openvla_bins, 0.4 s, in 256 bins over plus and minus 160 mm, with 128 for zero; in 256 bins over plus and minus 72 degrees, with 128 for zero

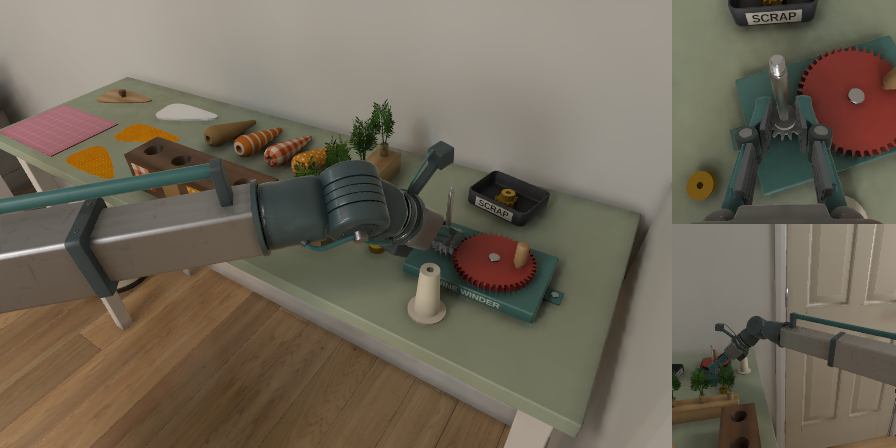R 162 12 663, 63 16 76, 64 45 -62, 21. Base. Camera 492, -7 -77 -63

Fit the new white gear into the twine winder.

128 128 128 128 128 128 105 128 128 128
